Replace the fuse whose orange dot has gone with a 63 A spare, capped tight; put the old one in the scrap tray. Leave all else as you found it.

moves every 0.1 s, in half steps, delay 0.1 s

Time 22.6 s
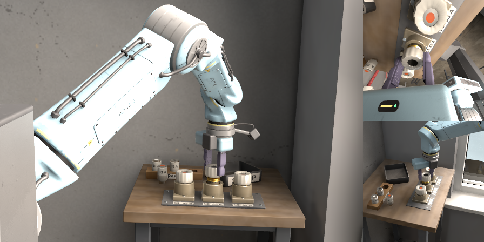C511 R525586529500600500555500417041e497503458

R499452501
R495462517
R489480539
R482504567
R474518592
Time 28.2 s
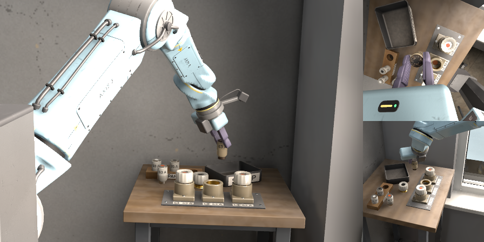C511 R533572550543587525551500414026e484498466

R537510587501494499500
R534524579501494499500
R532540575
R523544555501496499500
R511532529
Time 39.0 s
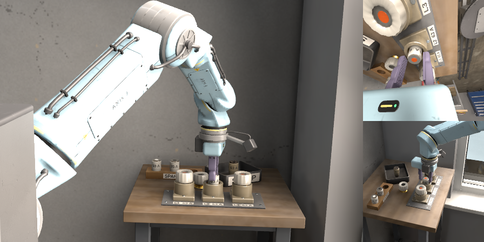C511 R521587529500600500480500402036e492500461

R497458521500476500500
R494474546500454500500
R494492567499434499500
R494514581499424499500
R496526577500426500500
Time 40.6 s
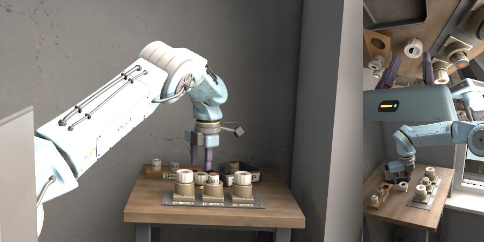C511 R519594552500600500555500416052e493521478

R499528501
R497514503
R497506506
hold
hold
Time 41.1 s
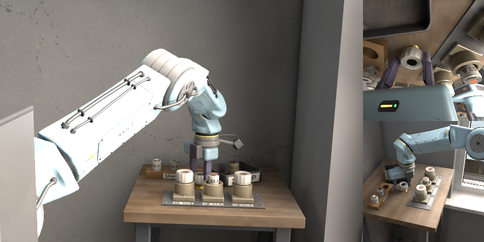C511 R518599553500600500555500416052e493524479

R500500500500500500460
R500500500500500500460
R500500500500500500460
R500500500500500500460
R500500500500500500490
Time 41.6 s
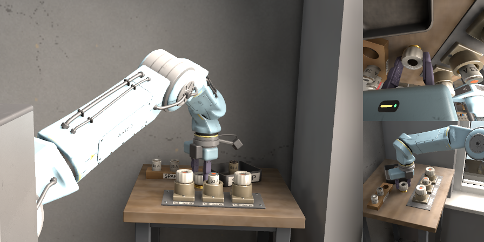C511 R518599553500600500555500416042e493524479

R500500500500500500490
R500500500500500500490
hold
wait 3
R500486500
R501468499
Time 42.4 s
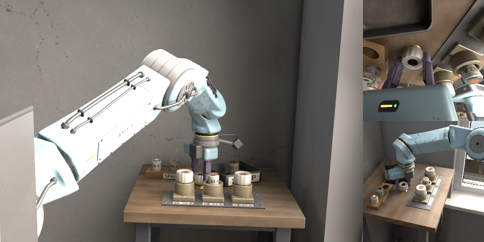C511 R518599553500600500555500416041e493524479

R501442496
R502422486
R508418461500502500500
R516426434500504500500
R525454412499506501500e519432423
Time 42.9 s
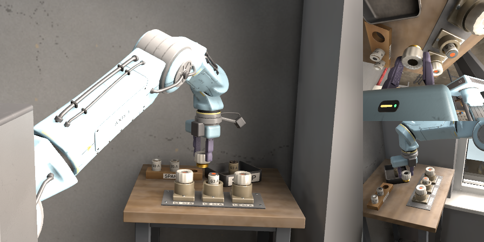C511 R520580545501600500554500416041e492510471

R525484407499506501500e521444422
R520508424500506500500e517462440
R510518453
R505516480
R504506493
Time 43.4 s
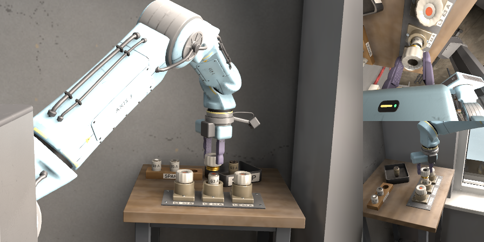C511 R525580529500600500550500414041e496501457

hold
hold
R500504500
R499508501
R499516501499500501500
R500522500
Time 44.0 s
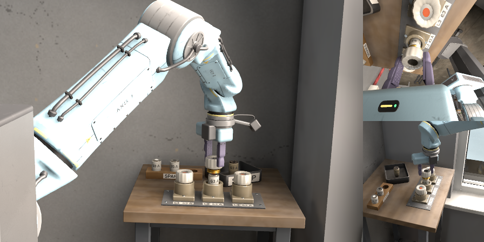C511 R525582529500600500550500414041e496502458

R501524501
R500522500
R500518500
R500512500
R500506500
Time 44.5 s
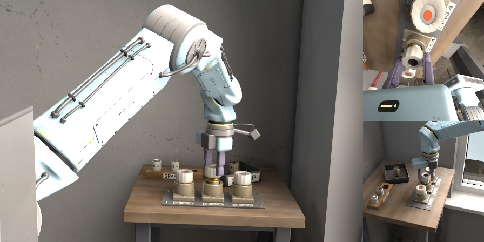C511 R525587529500600500550500414041e497504459

R500502500
hold
hold
R496500499500524500500
R491500498501552499500
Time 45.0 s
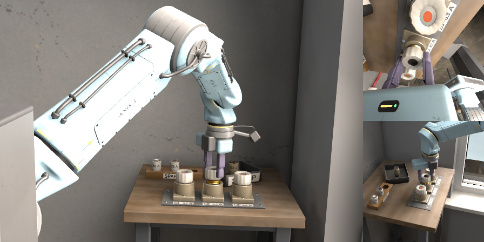C511 R524588529500600500545500410041e497504459

R487502496501578499500
R484502499501594499500
R482502502501604499500
R482502505501604499500
R483502509501606499500
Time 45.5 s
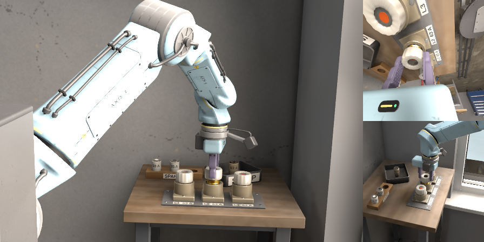C511 R520588528499600499461499408041e490500462

R485502514501608499500
R488502516501608499500
R491502519501610499500
R495502520503612497500
R500502521501614496500
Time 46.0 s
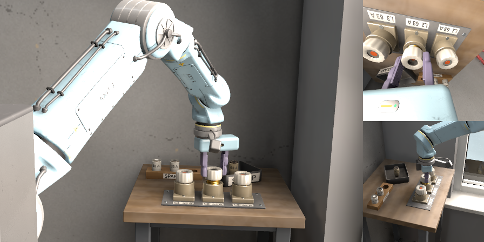C511 R517588532499600500401499487041e481499469

R503502521500616497500
R508502521500616497500
R512502519500618497500
R516502515500616497500
R518502510500616497500
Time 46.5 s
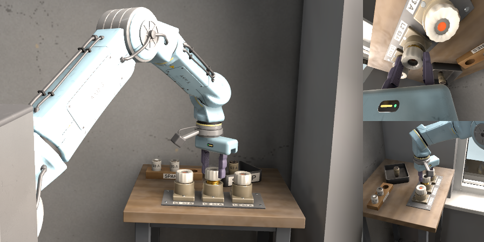C511 R519589537499600500443499582041e474503477

R520502507499618499500
R520502502499618499500
R521502497499616499500
R519502493500618500500
R516502488500618500500
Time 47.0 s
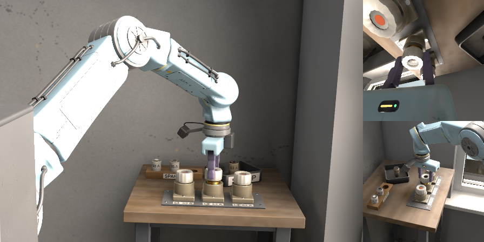C511 R524589538499600500539500592041e471508483

R513502485500618500500
R510502482500618500500
R506502481500610500500
R501502484500586500500
R499502489500562500510
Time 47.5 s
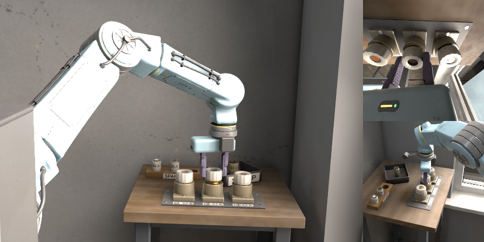C511 R527589534500600500599500512041e465511487

R503502494500532500509
R506502497
hold
hold
R500500500500500500500
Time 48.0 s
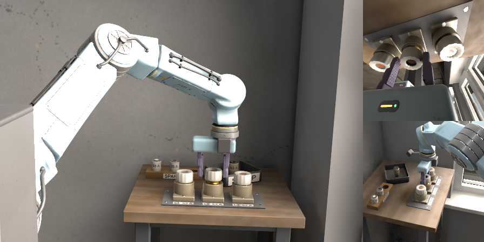C511 R528589533500600500600500491050e464512489

R500500500
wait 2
R500500506500476500500
R501500511500446500500
R499500516500416500500
R494500522500394500500
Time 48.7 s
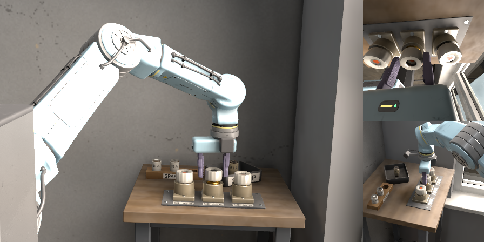C511 R528589535500600500596500528050e466511487

R488498522500386500500
R483498519499382499500
R481500512499382499500
R478500510500382500500
R476500503499382501500
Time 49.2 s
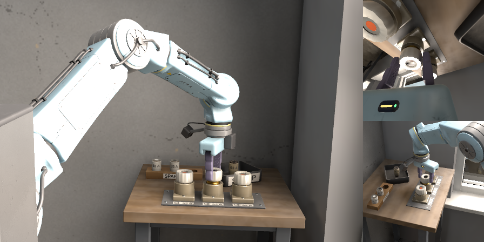C511 R523589539500600500519500598050e471508483

R476500497497380500500
R476500494500380500500
R478500488500382500500
R484500482500384500500e524476468
R486500479500384500500e526478465
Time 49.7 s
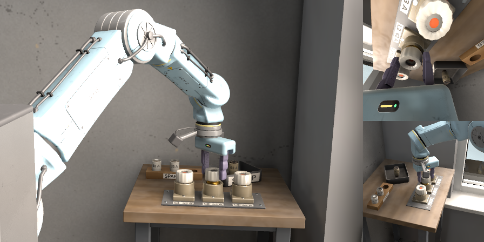C511 R517589537500600500420500560050e476502476

R492498476500384500500e526482465
R495500476499384499500e527486467
R500500476497382500500
R507500477499388501500
R512500481500392500500
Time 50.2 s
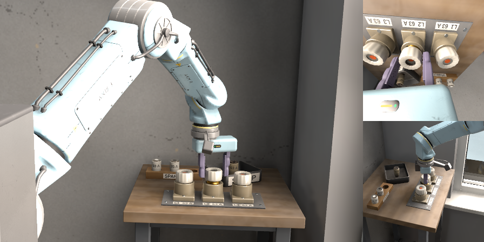C511 R517589531500600500410500456050e484499466

R515500481500394500500
R516500485500394500500
R521500489499398501500
R521500495499398501500
R523500499500396500500
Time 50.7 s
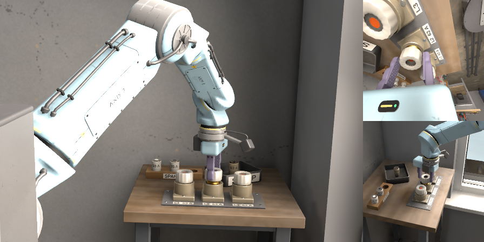C511 R521589527500600500486500401050e492500460

R521500500500402500496
R516500503500418500500
R510500509500438500500
R503502508499468501500
R500500506500490500460
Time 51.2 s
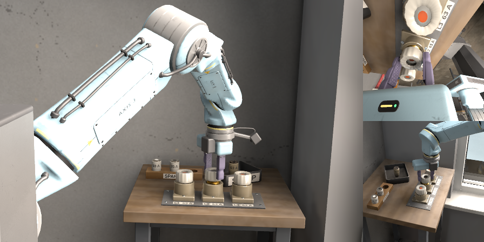C511 R525589528500600500549500413046e497504458

R499500501500500500460
R499500499500500500460
R499500499500500500490
R499500499500500500490
R499500499500500500490
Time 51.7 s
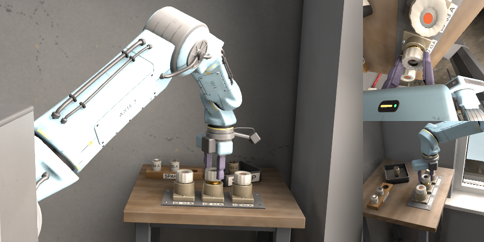C511 R525589529500600500550500414041e498504459

R499500499500506500500
R496500496500528500500
R491500495500554500500
R486500495500578500500
R483500498500596500500
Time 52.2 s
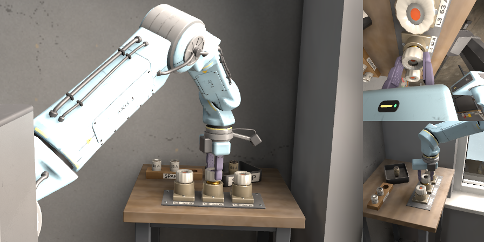C511 R523589528500600500525500403041e496503459

R480500501500602500500
R482500505501604499500
R483500509501606499500
R485500514501608499500
R488500516501608499500e473498521
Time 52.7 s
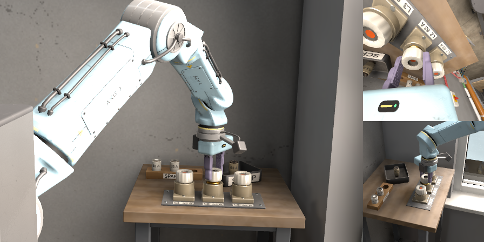C511 R518589529499600499426499433041e486499465

R491500519501610499500
R496500523501614499500
R500500524501616499500
R505500524501618499500
R510500522501618499500
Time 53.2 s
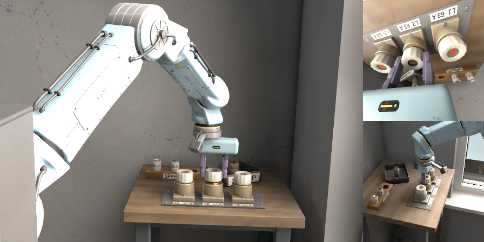C511 R517589534499600499406499533041e479501473

R514500521500616497500
R518500516500616497500
R521500513500618497500
R525500509500616497500
R524500503500616497500
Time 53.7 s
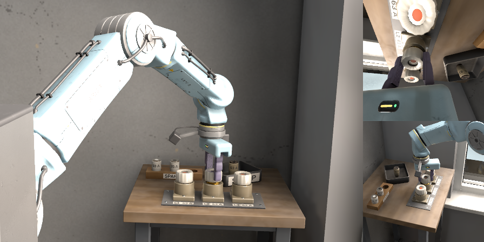C511 R521590538499600500487500599041e473506480

R525500499500618497500
R522500493499618499500
R521500489499618499500
R518500484499618499500
R515500481499616499500
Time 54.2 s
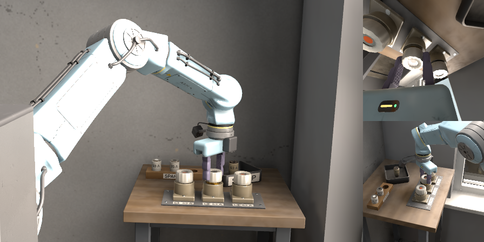C511 R526590536499600501582500557041e468510485

R509500481499610499500
R505500483499588499500
R504500487499558501510
R505500494499526501509
R506500497499506499500
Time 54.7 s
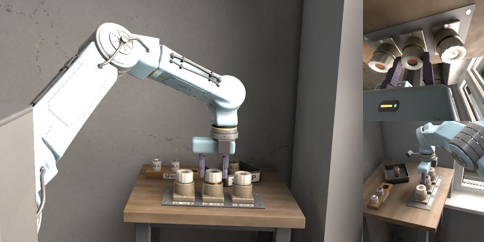C511 R528590533499600500600501491050e464512488

R503500500499500499500
hold
hold
hold
hold
R502500504500476500500
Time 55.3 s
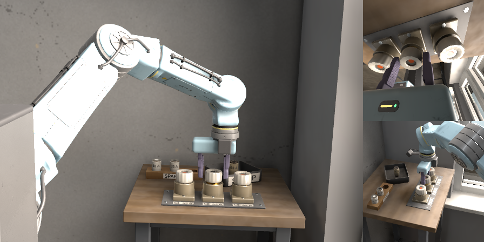C511 R528590533500600500600500491050e464512488

R502500510500446500500
R498500517500416500500
R491500522500396500500
R487500521500386500500
R484500518500384500500
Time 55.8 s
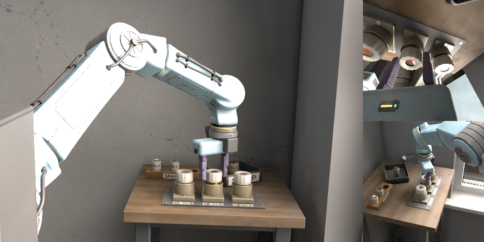C511 R527590537500600500575500566050e469511485

R479500514500382500500
R478500510500382500500
R476498503499382499500
R474500499499382499500
R476500494500382500500
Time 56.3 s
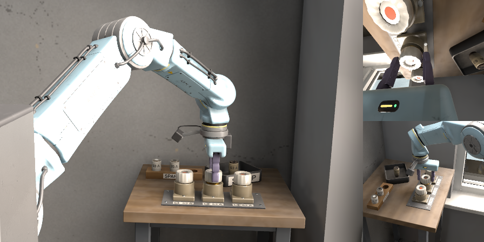C511 R521590539500600500486500599050e473507482

R478500488499382501500
R484500482497382500500
R486500479499384499500
R490500475500382500500
R495498476500384500500
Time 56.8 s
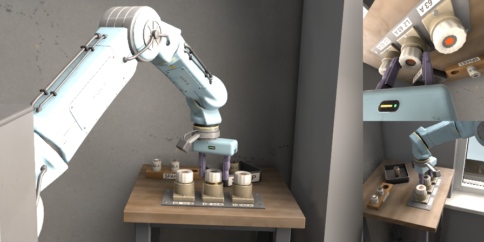C511 R516590534500600500402500521050e478501472

R502500477499384501500
R507500477499388501500
R512500478500390500500e539498465
R515500481500394500500
R518500486499396501500
